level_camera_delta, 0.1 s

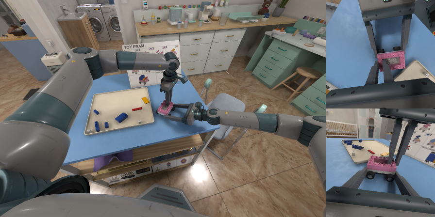R 42 556 463, -84 34 43, 45 0 89, 95. L 34 518 512, 0 100 1, -46 0 -89, 15. Base. Head 12 49. Camera 1377, 0 75 66, 100 0 0

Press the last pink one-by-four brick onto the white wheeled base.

R500501500500500500490 L500513500500500500485 B500500500
